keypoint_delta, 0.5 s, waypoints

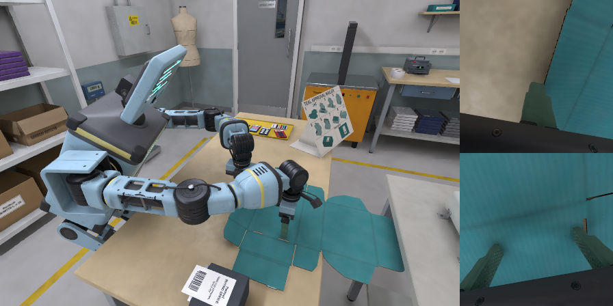R 186 635 582, 2 100 -1, -37 0 -93, 100. L 30 605 733, -2 100 0, 93 2 -36, 0. Base. Camera 650, -1 51 86, 100 2 0

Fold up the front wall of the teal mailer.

R501520500497499507496500497 L545471482503499496503500496 B500500500
